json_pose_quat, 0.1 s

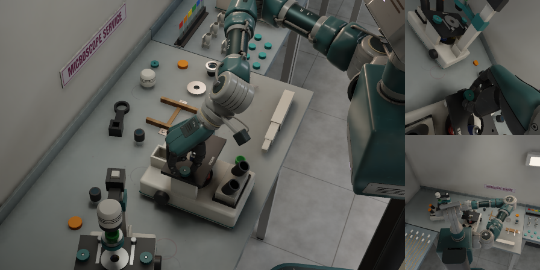R 456 17 151, 1 -1 -100, 89 45 1, 13, tips 18 26 125, 15 65 126, 7 45 69, -10 42 62, -22 41 56. Base. Camera 385 862 1186, 3 -68 -73, -99 -9 5
{"arm": {"position": [0.456, 0.017, 0.151], "rotation": [0.008, 0.524, 0.852, -0.001], "gripper": 0.013, "thumb": [0.018, 0.026, 0.125], "index": [0.015, 0.065, 0.126], "middle": [0.007, 0.045, 0.069], "ring": [-0.010, 0.042, 0.062], "little": [-0.022, 0.041, 0.056]}, "base": [0.000, 0.000, 0.000]}

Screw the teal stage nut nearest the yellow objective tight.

{"arm": {"position": [0.457, 0.016, 0.151], "gripper": 0.015, "thumb": [0.009, 0.026, 0.125], "index": [0.024, 0.065, 0.126], "middle": [0.007, 0.045, 0.068], "little": [-0.022, 0.041, 0.055]}}
